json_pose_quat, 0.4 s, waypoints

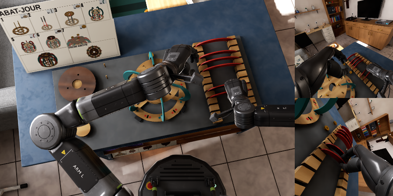R 468 -146 67, 20 -29 -94, 96 24 13, 1, tips 15 39 125, 25 55 126, 6 55 125, -10 40 66, -21 39 59. L 467 56 354, 4 -48 -87, -98 15 -13, 20, tips 15 -29 124, 23 -64 126, 6 -64 125, -10 -40 66, -21 -39 60. Base. Camera 138 190 1165, 27 1 -96, 0 -100 -1
{"right": {"position": [0.468, -0.146, 0.067], "rotation": [0.170, 0.613, 0.770, -0.050], "gripper": 0.001, "thumb": [0.015, 0.039, 0.125], "index": [0.025, 0.055, 0.126], "middle": [0.006, 0.055, 0.125], "ring": [-0.010, 0.040, 0.066], "little": [-0.021, 0.039, 0.059]}, "left": {"position": [0.467, 0.056, 0.354], "rotation": [0.144, 0.620, -0.744, 0.205], "gripper": 0.020, "thumb": [0.015, -0.029, 0.124], "index": [0.023, -0.064, 0.126], "middle": [0.006, -0.064, 0.125], "ring": [-0.010, -0.040, 0.066], "little": [-0.021, -0.039, 0.060]}, "base": [0.000, 0.000, 0.000]}

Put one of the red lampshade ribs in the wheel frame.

{"right": {"position": [0.468, -0.146, 0.106], "gripper": 0.000, "thumb": [0.017, 0.054, 0.120], "index": [0.022, 0.046, 0.123], "middle": [0.006, 0.051, 0.123], "ring": [-0.010, 0.040, 0.061], "little": [-0.020, 0.040, 0.055]}, "left": {"position": [0.466, 0.056, 0.354], "rotation": [0.143, 0.620, -0.744, 0.204], "gripper": 0.019, "little": [-0.021, -0.039, 0.059]}}
